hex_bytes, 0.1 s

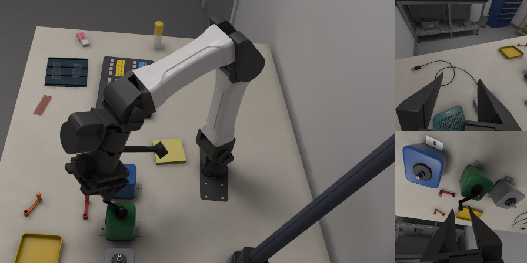R -70 831 592, -26 95 -19, 62 1 -78, 32. L -48 822 140, -84 47 27, 37 12 92, 75. Camera 1718, 11 72 69, 99 -15 0

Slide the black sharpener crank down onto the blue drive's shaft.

80F7FE82E80080080092F800800800800800800000
